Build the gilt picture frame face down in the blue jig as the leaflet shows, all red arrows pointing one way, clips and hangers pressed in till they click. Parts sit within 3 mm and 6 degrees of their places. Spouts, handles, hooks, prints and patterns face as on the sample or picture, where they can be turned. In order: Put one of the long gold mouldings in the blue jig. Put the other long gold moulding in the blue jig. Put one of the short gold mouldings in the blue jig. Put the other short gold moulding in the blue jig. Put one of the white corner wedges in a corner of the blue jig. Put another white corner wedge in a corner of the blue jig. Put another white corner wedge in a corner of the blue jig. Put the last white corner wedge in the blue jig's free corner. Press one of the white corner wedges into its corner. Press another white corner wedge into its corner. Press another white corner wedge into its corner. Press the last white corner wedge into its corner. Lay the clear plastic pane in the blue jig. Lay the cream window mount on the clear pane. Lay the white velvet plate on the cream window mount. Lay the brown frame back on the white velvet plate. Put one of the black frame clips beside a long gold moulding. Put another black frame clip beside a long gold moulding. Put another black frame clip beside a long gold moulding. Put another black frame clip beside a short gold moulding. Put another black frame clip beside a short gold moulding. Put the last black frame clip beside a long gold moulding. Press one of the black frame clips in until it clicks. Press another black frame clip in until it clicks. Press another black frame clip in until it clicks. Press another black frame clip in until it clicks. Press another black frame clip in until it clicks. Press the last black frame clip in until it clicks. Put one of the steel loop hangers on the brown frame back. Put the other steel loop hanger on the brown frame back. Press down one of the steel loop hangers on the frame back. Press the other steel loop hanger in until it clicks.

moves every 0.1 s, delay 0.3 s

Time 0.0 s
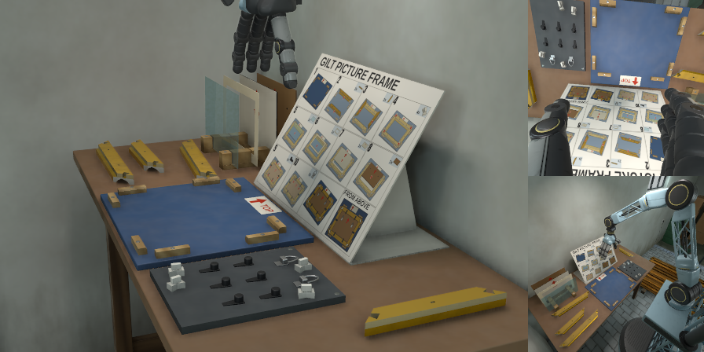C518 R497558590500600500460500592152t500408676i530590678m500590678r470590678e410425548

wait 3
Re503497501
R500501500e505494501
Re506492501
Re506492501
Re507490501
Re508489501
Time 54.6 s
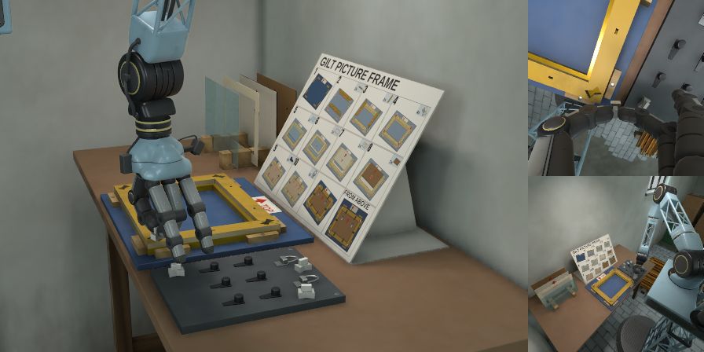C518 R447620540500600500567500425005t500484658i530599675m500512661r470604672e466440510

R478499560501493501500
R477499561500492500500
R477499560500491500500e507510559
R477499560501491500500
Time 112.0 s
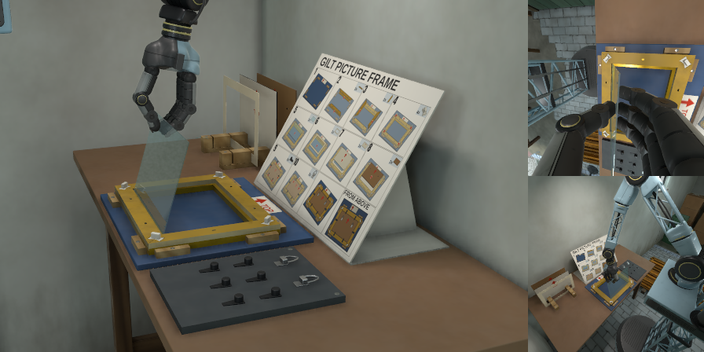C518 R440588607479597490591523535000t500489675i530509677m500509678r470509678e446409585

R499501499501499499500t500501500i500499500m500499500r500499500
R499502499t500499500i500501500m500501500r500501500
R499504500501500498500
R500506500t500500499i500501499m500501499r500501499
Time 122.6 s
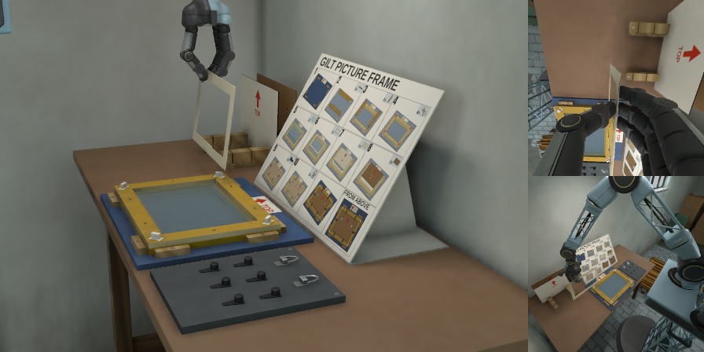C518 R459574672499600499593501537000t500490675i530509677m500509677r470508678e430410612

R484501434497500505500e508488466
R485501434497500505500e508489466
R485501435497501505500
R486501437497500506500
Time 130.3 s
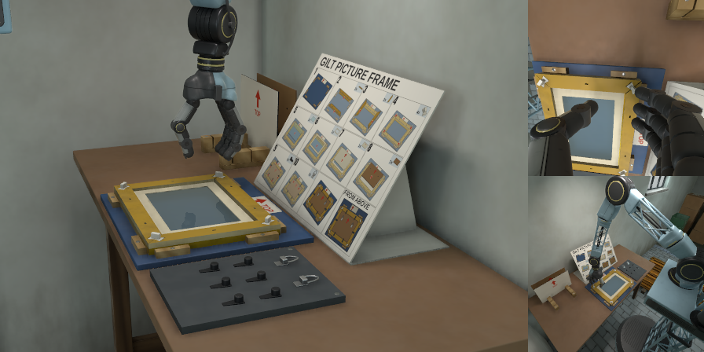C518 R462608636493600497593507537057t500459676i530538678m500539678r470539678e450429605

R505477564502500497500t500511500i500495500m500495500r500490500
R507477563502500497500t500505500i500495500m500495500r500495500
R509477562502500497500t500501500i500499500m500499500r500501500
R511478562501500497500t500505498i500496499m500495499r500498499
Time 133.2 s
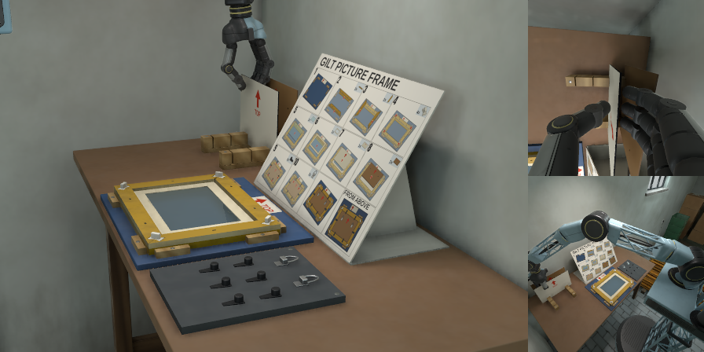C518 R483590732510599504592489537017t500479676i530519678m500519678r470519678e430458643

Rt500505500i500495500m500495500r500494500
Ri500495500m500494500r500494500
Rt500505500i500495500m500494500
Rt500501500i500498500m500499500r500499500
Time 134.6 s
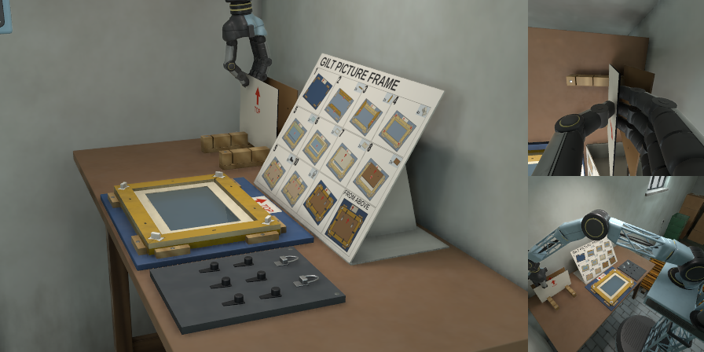C518 R483587732510599504592489537000t500488675i530509678m500509678r470508679e430457643

R477485468498500503500e499461483
R474490454498500504500e502457476
R474495443497500505500
R474497439497500505500
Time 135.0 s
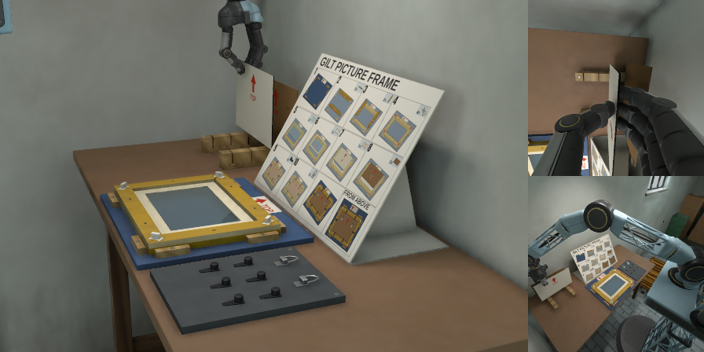C518 R479578727510599504592490537000t500488675i530509678m500509678r470508679e428446640

R474497439497500506500
R475498439497501506500
R478499438497501506500
R478499438497500505500
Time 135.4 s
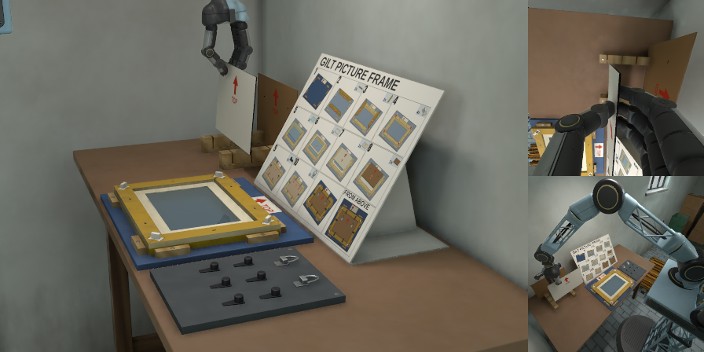C518 R469576705504600501593496537000t500488675i530509678m500509678r470508679e429429630

R479499437497500505500
R479499437497500505500
R481499437497500505500e507480469
R482500437497500504500e507482469
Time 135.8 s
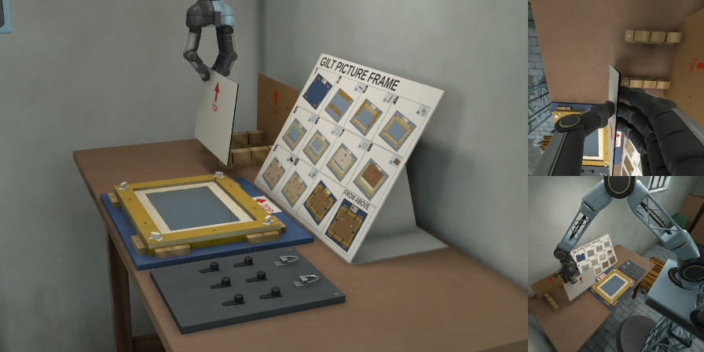C518 R459575680497600498593503537000t500488675i530509678m500509678r470508679e430416618

R484500437498500504500e506484469
R484501436498500504500e505486470
R486501436498500504500
R488502435497500503500
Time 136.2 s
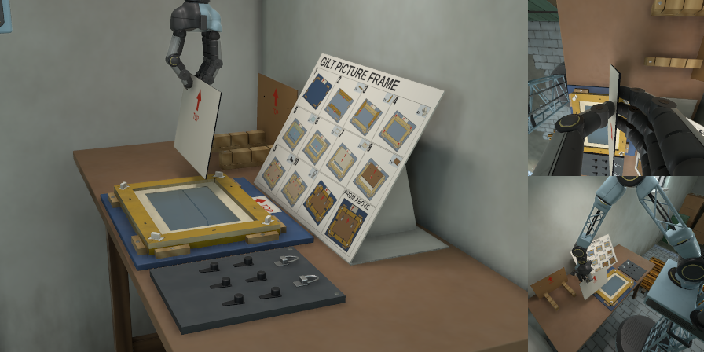C518 R452575654492600496593509537000t500488675i530509678m500509678r470508679e432407606

R490502436497500503500
R491503438498500503500i500490495r500487494
R492505448
R493509463499500502500
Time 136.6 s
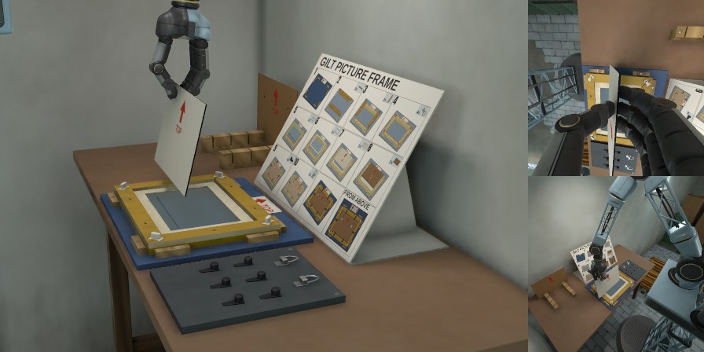C518 R446576627488599494592514536000t500488675i530509678m500509678r470508679e434401594

R495509482
R498506494
hold
hold
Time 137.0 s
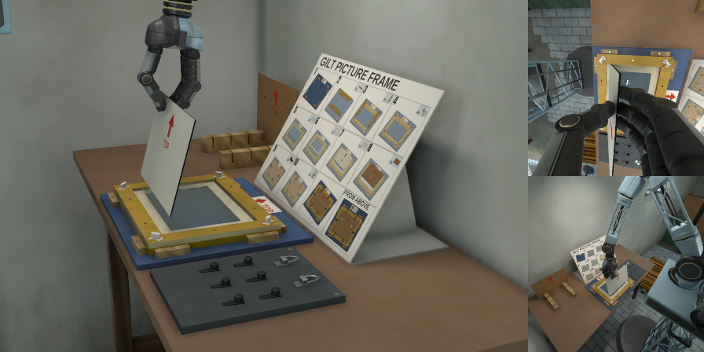C518 R443578609485599493592517536000t500488675i530509677m500508678r470508679e436399584

R500499499499500500500
R499503501498500499500
R497510502495499498500
R496516503494499498500
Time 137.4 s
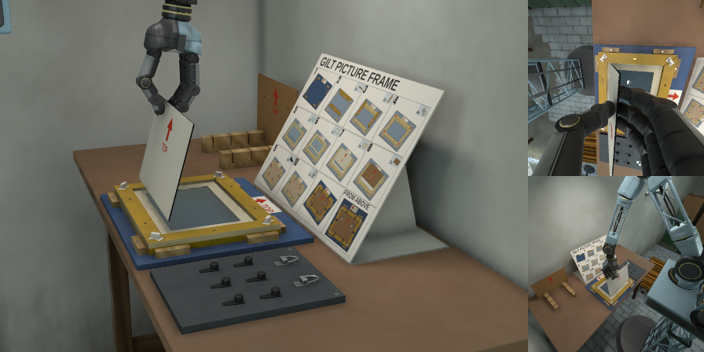C518 R443579608485599493592517536000t500488675i530509677m500508678r470508679e438400584

R498517502496499498500
R499512502
R498505503
hold
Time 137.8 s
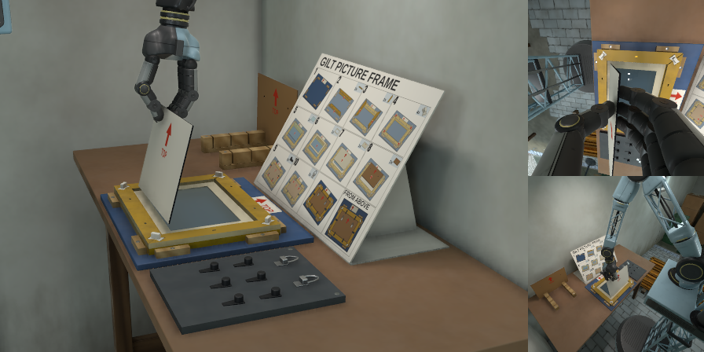C518 R442584609487598487592517536000t500488675i530509677m500508678r470508679e436403592

R499501500501500500500
R501501496503500501500
R502501494
R500501495502501501500
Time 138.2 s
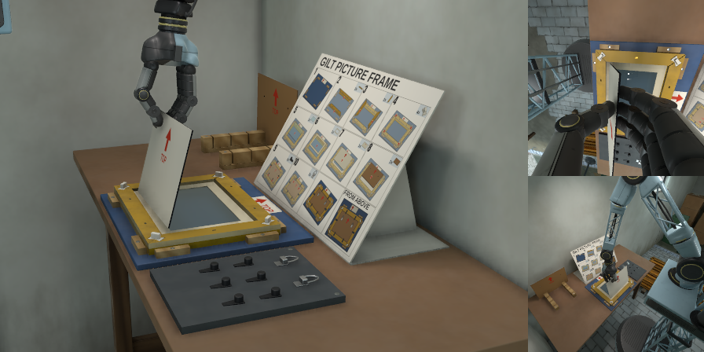C518 R441586609488598487592517536000t500488675i530509677m500508678r470508679e436405597

R497500497
R496500498500500500500
R498502498
hold
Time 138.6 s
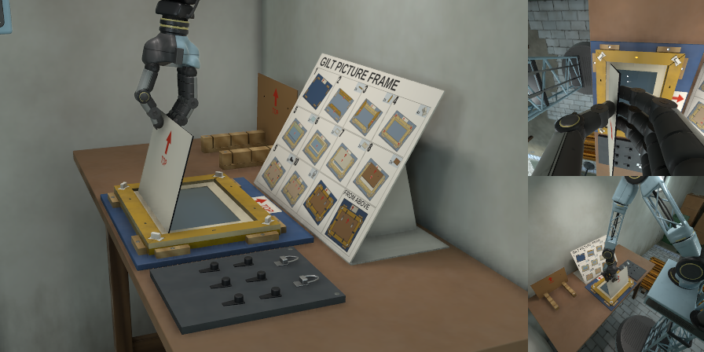C518 R442587608486599490592517536000t500488675i530509677m500508678r470508679e439405593

hold
hold
R498503499500500500500t500515493i500492497m500492497r500490495
R498504499t500505498i500497499m500497499r500496499
R498506499t500499500i500501500m500501500r500501500
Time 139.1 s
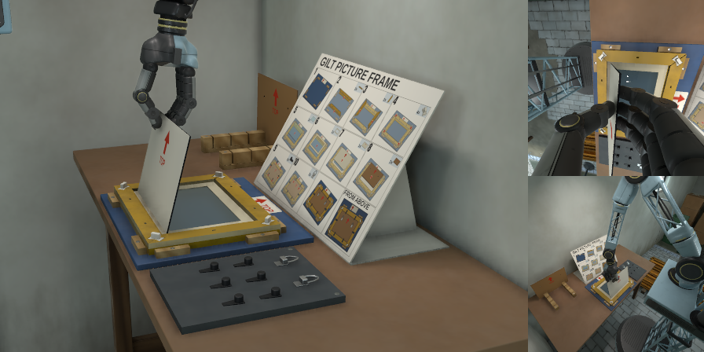C518 R441586607486599490592516537000t500488675i530509677m500509678r470508678e439405592

R499509499501500499500
R500511499t500499500i500501500m500501500r500501500
R502510500501500499500
R505510502t500497500i500503500m500503500r500503500
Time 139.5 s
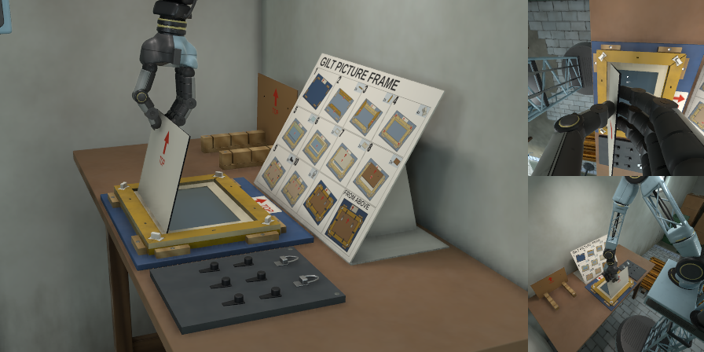C518 R441587607487599490592516537000t500487675i530510678m500509678r470509679e439405593

R509511503501500499500t500493500i500507500m500508500r500509500
R512513504501500498500t500489500i500510500m500510500r500512499
R513514504t500488500i500511500m500511500r500512499
R513515505501500499500t500488500i500512500m500511500r500511500
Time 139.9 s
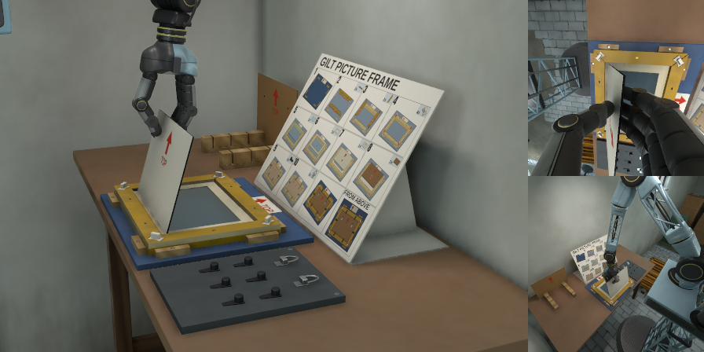C518 R442591607488599492592515537003t500485676i530512678m500511678r470511679e441409595

R514516506501500499500t500488500i500512500m500512500r500511500
R514517505t500488500i500512500m500512500r500511500
R512518505501500499500t500488500i500512500m500512500r500511500
R511518504t500488500i500511500m500511500r500511500
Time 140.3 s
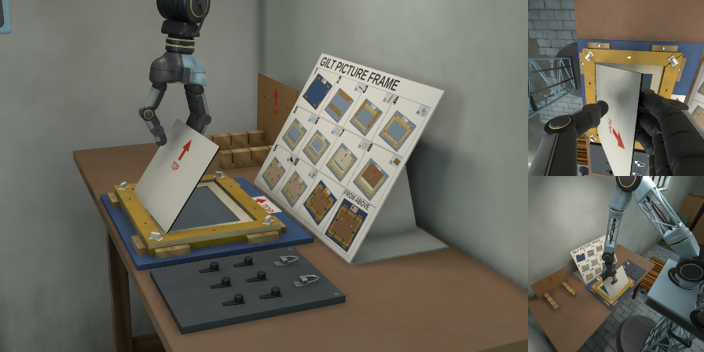C518 R447597609489599493592513537027t500473676i530524678m500524678r470524678e444414597

R511519503501500499500t500488500i500511500m500511500r500512500
R510519503501500499500t500488500i500511500m500511500r500514500
R509520503t500488500i500512500m500512500r500515499
R508521503t500489500i500511500m500511500r500511500
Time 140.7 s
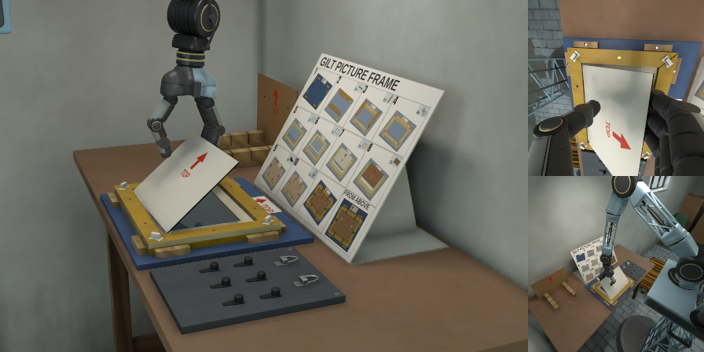C518 R452604611490599494592512537055t500459676i530539678m500538678r470538678e449421599

R507520502t500493500i500507500m500508499r500505500
R506517502501501500500m500506499
R504514501
R503512501501500499500m500500501
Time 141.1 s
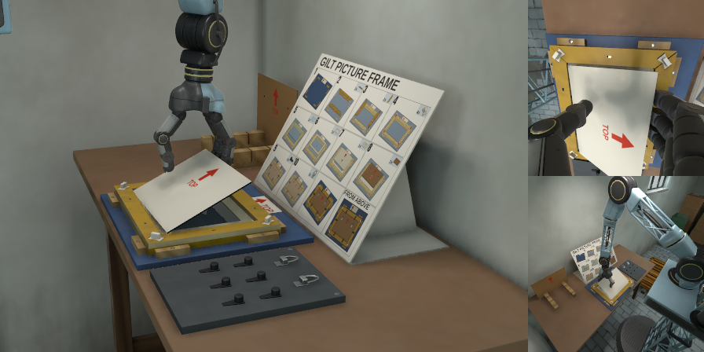C518 R456613613490599494592511537083t500446676i530552678m500552679r470554678e453429601

R502510501m500498500
R502506502m500498500
R504502501
R505500501
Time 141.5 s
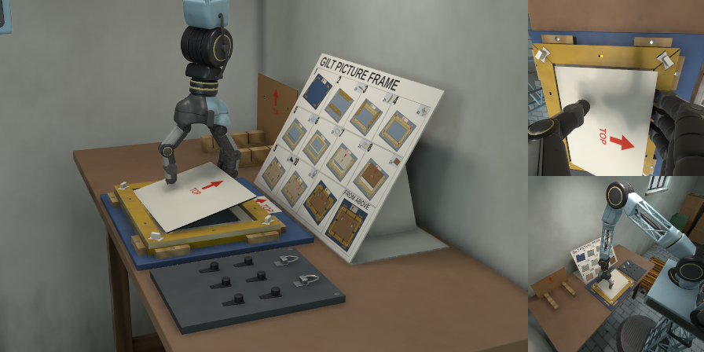C518 R458619613490599495592511536091t500443676i530555678m500558678r470556678e456435602

R505500501r500499500
R504501502
R505502502
R505502502
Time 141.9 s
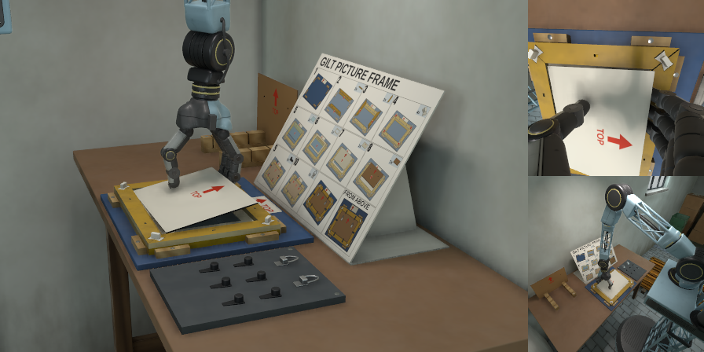C518 R459621614491599496592510537090t500443676i530555678m500556678r470556678e456437602

R505501502
Rr500501500
hold
R500501500i500502500
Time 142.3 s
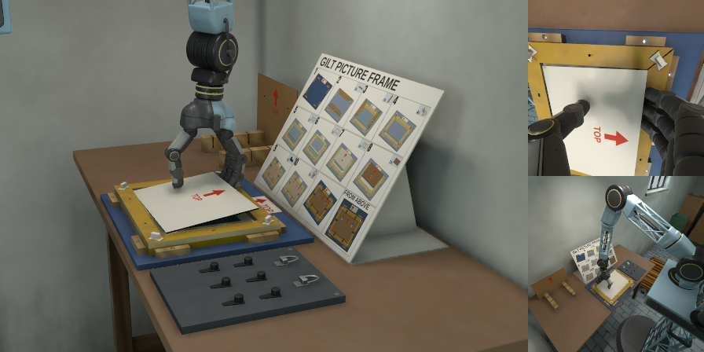C518 R461621615491599496592510537089t500443676i530554678m500555678r470555678e457438602

hold
R499500499i500503501
R493496497
R484492494
R468492488i500500499
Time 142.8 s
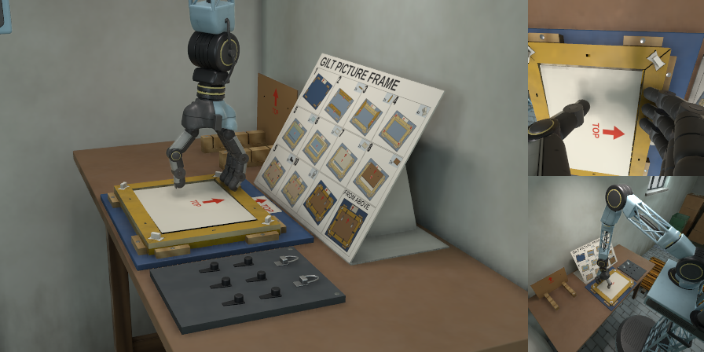C518 R462621615491600496592510537089t500443676i530554678m500555678r470555678e457438602

R457496484i500499499
R451500482i500499500
R455501483i500499500
R469505487
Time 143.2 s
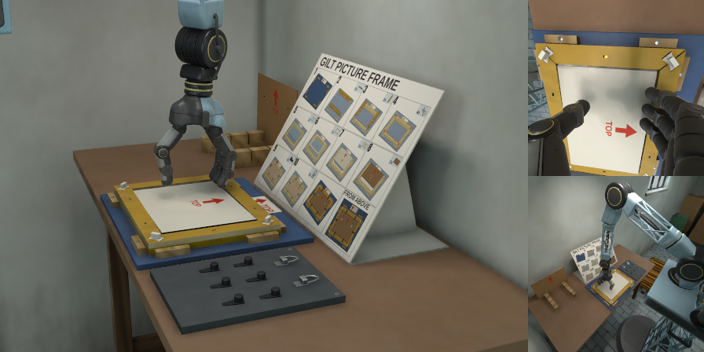C518 R453619612491600496592510537089t500443676i530557678m500555678r470556678e455435604

R484509493
R495509498
R499506500
R499503501
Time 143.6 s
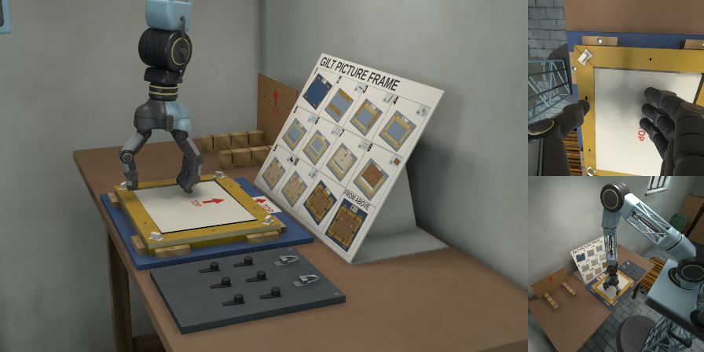C518 R438620606491600496593510537089t500443676i530556678m500555678r470556678e449435612

R499503502500500500500
R499503504
R498502505500500501500r500500501
R498499504
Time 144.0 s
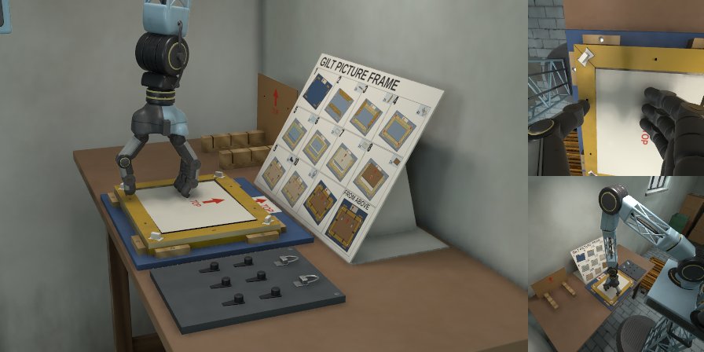C518 R437622605492600495593509536089t500443676i530556678m500555678r470556678e449437615

R499495502
R500487501
R500482500
R500486500
